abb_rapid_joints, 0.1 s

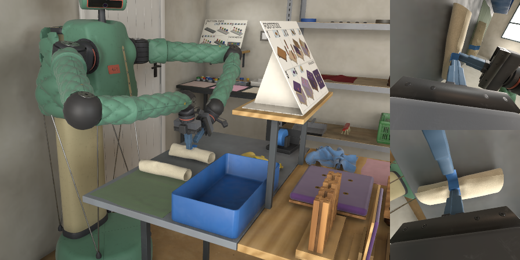R joints 76 44 -93 127 74 -77 -4, 573 -67 853, 1 14 -99, 100 -3 1, 0. L joints 89 47 -118 124 -64 14 41, 575 -4 865, -3 -84 -54, -2 -54 84, 0. Torso joints 663. Base. Camera 1311 -1423 1385, -44 85 -28, 88 47 2
T_ROB_R: MoveAbsJ [76.1,43.5,-93.2,126.7,73.9,-77.5,-4.3], vmax, fine, tool0;
T_ROB_R: g_MoveTo 0.0;
T_ROB_L: MoveAbsJ [89.4,46.5,-118.3,123.6,-64.5,13.6,41.5], vmax, fine, tool0;
T_ROB_L: g_MoveTo 0.0;
Set_torso [662.7];
Set_base [0.0,0.0,0.0];

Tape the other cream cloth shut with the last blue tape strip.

T_ROB_R: MoveAbsJ [76.0,43.4,-93.4,126.6,73.8,-77.5,-4.3], vmax, fine, tool0;
T_ROB_L: MoveAbsJ [90.4,44.8,-119.5,123.3,-64.6,12.1,42.6], vmax, fine, tool0;
Set_base [0.0,-0.1,0.0];
